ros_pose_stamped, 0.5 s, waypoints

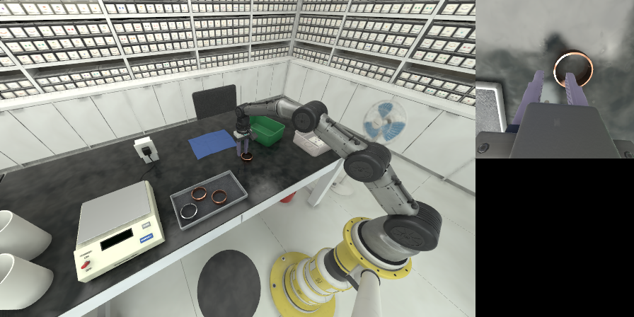R 600 120 849, 0 0 -100, 0 -100 0, 30. Camera 71 458 1410, 62 -36 -69, -51 -86 0
pose: {position: {x: 0.5998, y: 0.1203, z: 0.8493}, orientation: {x: -1.000, y: 0.000, z: -0.001, w: 0.001}}
gripper: {position: 0.0300}

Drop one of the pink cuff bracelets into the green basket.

pose: {position: {x: 0.6006, y: 0.1200, z: 0.8093}, orientation: {x: -1.000, y: 0.000, z: -0.001, w: 0.001}}
gripper: {position: 0.0000}
